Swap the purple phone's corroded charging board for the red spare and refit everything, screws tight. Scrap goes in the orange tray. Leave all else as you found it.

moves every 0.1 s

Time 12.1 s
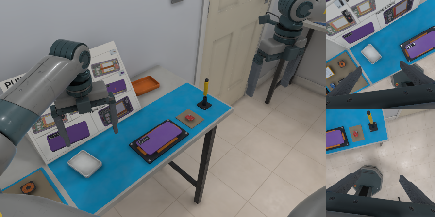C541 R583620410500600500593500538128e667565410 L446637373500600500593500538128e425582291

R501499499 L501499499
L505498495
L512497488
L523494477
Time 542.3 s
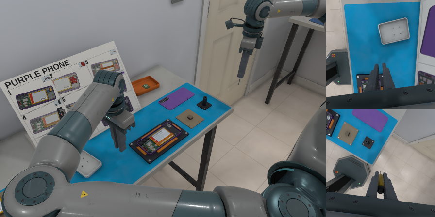C541 R578639461500600500541500591014e660579483 L459665385501600500423500563012e447601300

L441500472500495501500
L442502473500495501500e501503477
L446505474500496501500
L457507480
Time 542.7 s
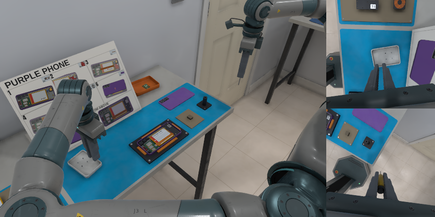C541 R578639461500600500541500591014e660579483 L439666376501600500419500559012e447602291

L470509485
L484507492
hold
hold
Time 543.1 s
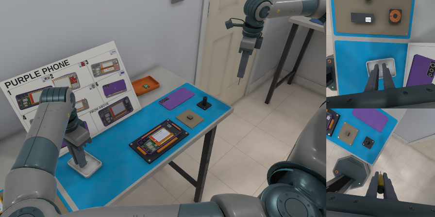C541 R578639461500600500541500591014e660579483 L430668372500600500419500558012e447604288

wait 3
L501499500
hold
hold
L501503500
L501508501
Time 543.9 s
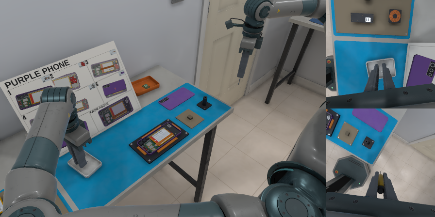C541 R578639461500600500541500591014e660579483 L430669372500600500419500558012e447604288

L501510500
L501509500
hold
hold
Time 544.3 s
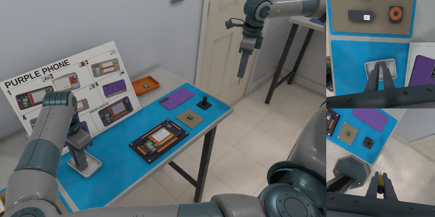C541 R578639461500600500541500591014e660579483 L430672372500600500419500558012e447605288

hold
L501499500500500500497
hold
L501499500500500500497
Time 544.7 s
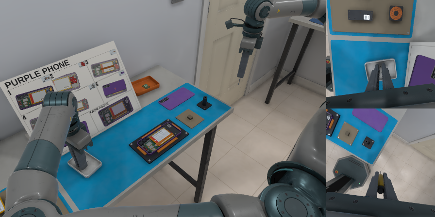C541 R578639461500600500541500591014e660579483 L431672372500600500419500558009e447605288

L501499499
L501499499500500500497
hold
hold
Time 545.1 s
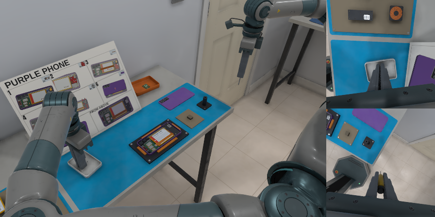C541 R578639461500600500541500591014e660579483 L431672372500600500419500558003e447605288

L501490500500500500508
L504482502
L517477511500501500500
L533481521500503500500
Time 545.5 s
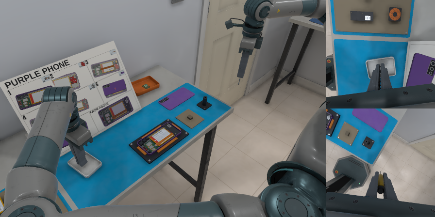C541 R578639461500600500541500591014e660579483 L432668373500600500419500558003e447604289

L546488530499504500500e499490528
L553494535500505500500
L556498536500505500500
L556500536500505500500
